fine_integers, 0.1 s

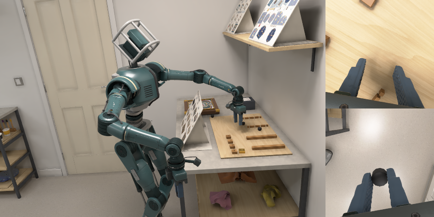R 439 -525 91, 0 0 -100, 59 -81 0, 23. L 595 255 83, 0 0 -100, -63 78 0, 44. Base. Camera 764 -1349 770, -37 87 -33, 93 36 -11
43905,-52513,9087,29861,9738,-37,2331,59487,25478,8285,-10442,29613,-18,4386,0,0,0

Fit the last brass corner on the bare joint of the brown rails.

43856,-52504,9123,29860,9741,-35,1402,59425,25519,8295,-10458,29600,-18,4386,-266,1165,-1097
